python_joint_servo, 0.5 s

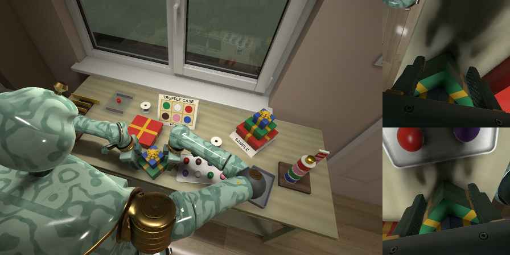R joints 78 52 -83 123 106 -93 -8, 403 -166 48, -6 20 -98, -96 -27 0, 62. L joints 71 15 -81 118 95 -113 59, 367 -30 48, 5 -20 -98, 96 28 -1, 62. Torso joints 238. Base. Camera 11 -327 853, 60 12 -79, 27 -96 6
right.servo_j([1.369, 0.910, -1.451, 2.155, 1.854, -1.626, -0.137])
right.gripper.move(0.062)
left.servo_j([1.231, 0.269, -1.407, 2.055, 1.659, -1.969, 1.030])
left.gripper.move(0.062)
torso.move(0.238)
base.move(0.000, 0.000, 0.000)

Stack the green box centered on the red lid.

right.servo_j([1.293, 0.929, -1.413, 2.104, 1.849, -1.526, -0.284])
left.servo_j([1.107, 0.309, -1.359, 2.086, 1.490, -1.892, 0.928])
